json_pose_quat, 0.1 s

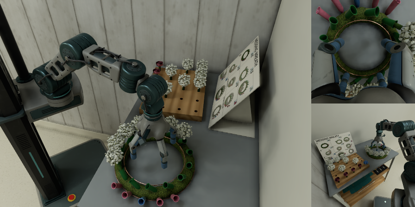R 263 -604 93, -1 1 -100, 9 100 1, 138, tips 0 -80 159, 78 0 159, 0 77 158, -77 0 159. Base. Camera -19 -1117 796, 38 66 -65, 86 -51 -2
{"arm": {"position": [0.263, -0.604, 0.093], "rotation": [0.003, -0.044, -0.999, -0.003], "gripper": 0.138, "thumb": [0.000, -0.080, 0.159], "index": [0.078, 0.000, 0.159], "middle": [0.000, 0.077, 0.158], "ring": [-0.077, 0.000, 0.159]}, "base": [0.000, 0.000, 0.000]}

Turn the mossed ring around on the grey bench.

{"arm": {"position": [0.264, -0.604, 0.055], "rotation": [0.000, -0.044, -0.999, 0.000], "gripper": 0.160, "thumb": [0.000, -0.092, 0.158], "index": [0.092, 0.000, 0.158], "middle": [0.000, 0.092, 0.157], "ring": [-0.092, 0.000, 0.158]}}
